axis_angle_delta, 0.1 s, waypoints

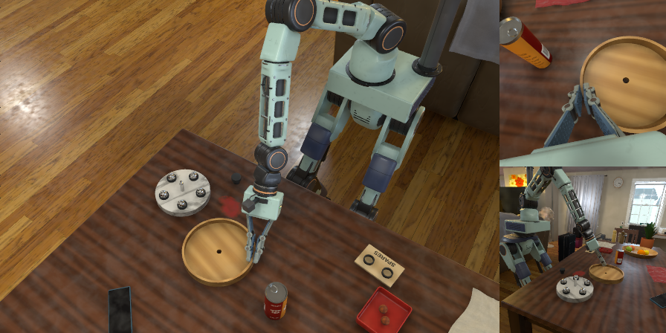R 651 4 31, 52 18 -84, 32 -95 0, 6. Camera 1171 373 1147, -52 -38 -76, -58 81 -1

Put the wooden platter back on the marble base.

position: 0.0 0.0 0.0; rotation: -0.69 0.69 0.24 0.1; gripper: 0.0
